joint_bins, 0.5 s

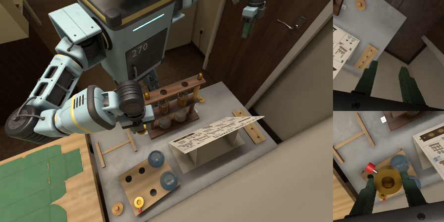R joints 82 63 -61 125 -92 104 -89, 368 -298 1056, 0 -1 -100, 52 85 0, 43. L joints 105 75 -69 117 94 -103 42, 400 386 1160, 18 0 -98, 0 100 0, 38. Torso joints 496. Base. Camera 612 -408 1604, -36 37 -86, 72 69 0

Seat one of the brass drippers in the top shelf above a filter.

206 87 83 138 177 122 242 77 128 128 128 128 128 128 128 88 128 128 128 128
